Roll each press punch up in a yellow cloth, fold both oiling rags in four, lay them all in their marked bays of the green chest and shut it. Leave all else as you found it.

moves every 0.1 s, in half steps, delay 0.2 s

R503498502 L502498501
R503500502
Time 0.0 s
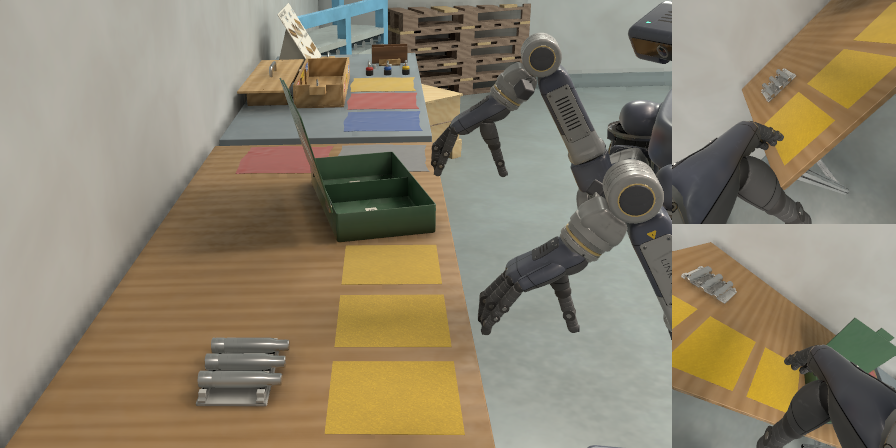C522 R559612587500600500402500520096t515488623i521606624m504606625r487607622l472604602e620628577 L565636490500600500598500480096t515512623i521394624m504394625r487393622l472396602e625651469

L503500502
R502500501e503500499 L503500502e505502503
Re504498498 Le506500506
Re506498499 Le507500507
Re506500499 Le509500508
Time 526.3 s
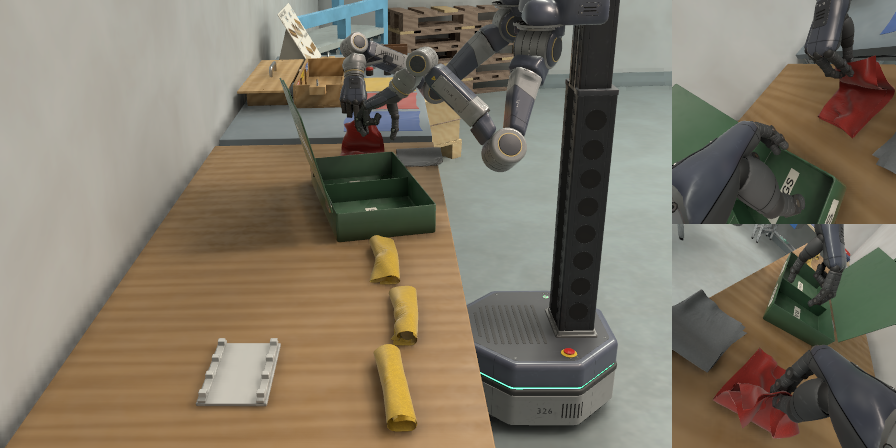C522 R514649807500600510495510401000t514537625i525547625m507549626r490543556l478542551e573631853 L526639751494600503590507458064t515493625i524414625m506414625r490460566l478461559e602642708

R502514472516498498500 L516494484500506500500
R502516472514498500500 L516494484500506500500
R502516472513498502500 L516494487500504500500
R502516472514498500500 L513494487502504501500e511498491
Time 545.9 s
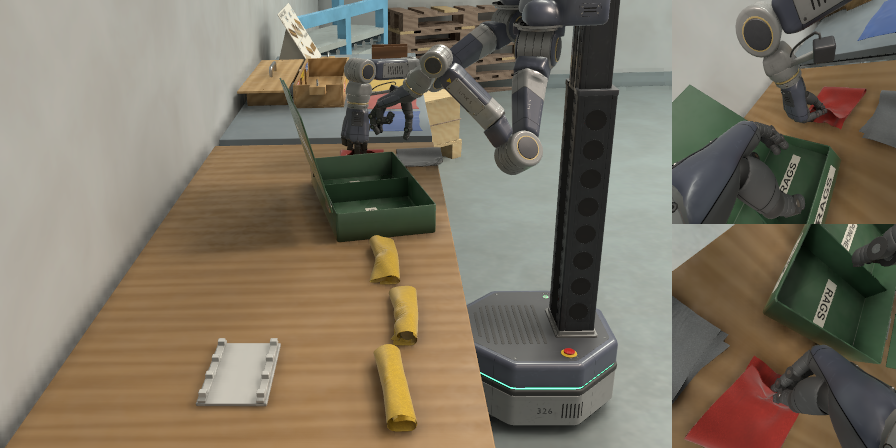C522 R513663783495585553491553415000t516543625i525548625m507550627r490543556l478541551e571616829 L533637741493600505585509448064t515493625i524414625m506414625r490460566l478461559e609642704

R502506497505500503500
R504504498
hold
R503500502500500500500
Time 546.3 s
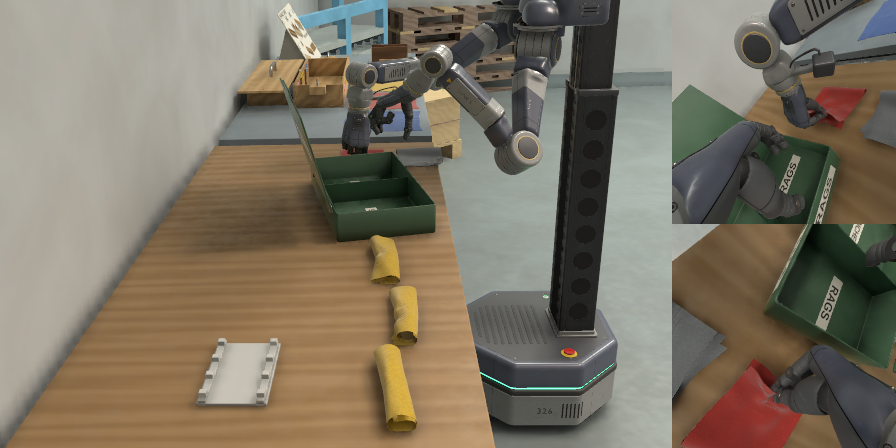C522 R513665781493583556491555417000t516543625i525548625m507550627r490543556l478541551e571615826 L533637741493600505585509448064t515493625i524414625m506414625r490460566l478461559e609642704

hold
hold
R502498501491500499500
R501498498481498497500t502526488i496492496m498489492r500499502l500500501
R499498497476498496500t500501497i500507500m500508498r500499504l501499503
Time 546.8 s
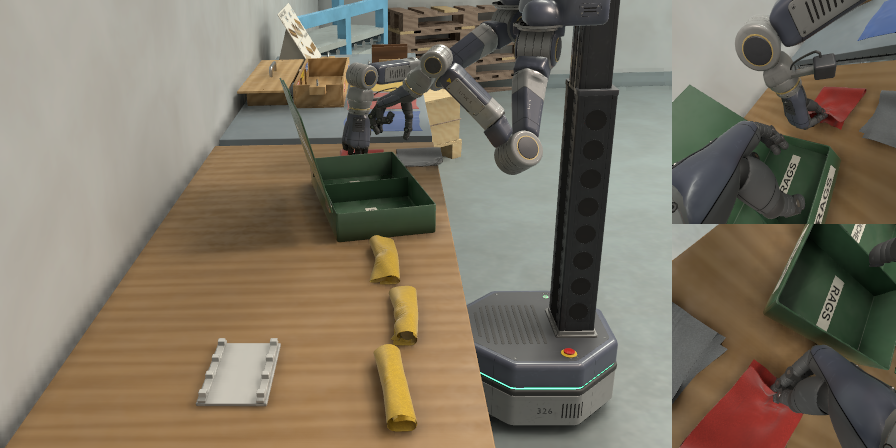C522 R513665781494584554491554416000t516543625i525548625m507550627r490543556l478541551e571615827 L533637741493600505585509448064t515493625i524414625m506414625r490460566l478461559e609642704

R499498497476498496500t500486499i499521500m499516499r500498507l501498507
R501500498476498496500t499477500i499521500m499521500l500499505
R501500498478498497500t499477500i499517499m499517500l500499502
R501500498478500497500t499488500i499506500m500508500r500500502l500500502
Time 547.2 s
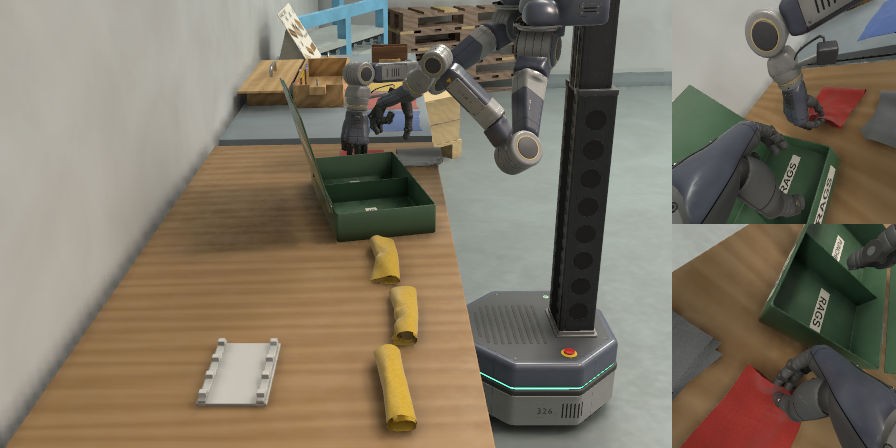C522 R512665779496592538494538408019t516532624i524566626m507565626r490541562l479540557e571620832 L533636741493600505585509448064t515493625i524414625m506414625r490460566l478461559e609642704

R499500497478500497500t500497500i500501500r500500502
R500500500487500498500m500499500r500500502
R502498501496500499500t500501500l500500501
Rr500499501
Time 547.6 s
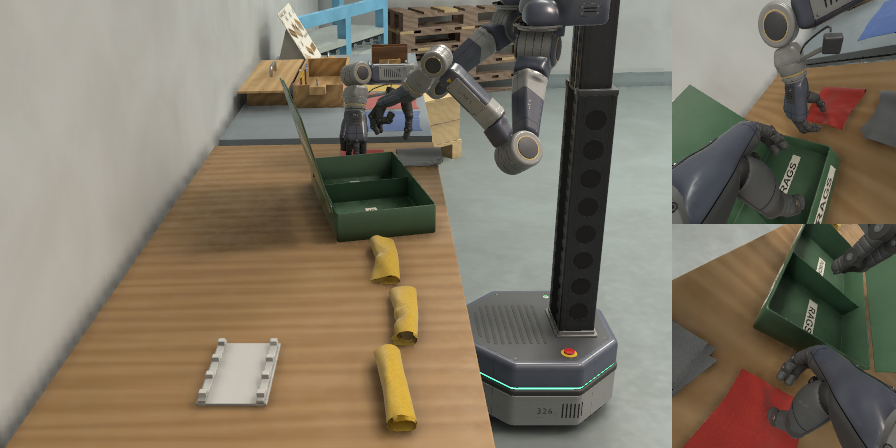C522 R512666778498597525495525403037t515521624i524572625m506573626r490541565l478540559e572624835 L533636741493600505585509448064t515493625i524414625m506414625r490460566l478461559e609642704

Rr500499501
R503496502t500496500i500504500m500504500 Lt500503499i500497500m500497500
R504488505498502499500m500505500 L504498505501500503500
R502478508494506498500m500504500 L503498509502498504500t500502500
R501466513492510497500 L504498512502496504500
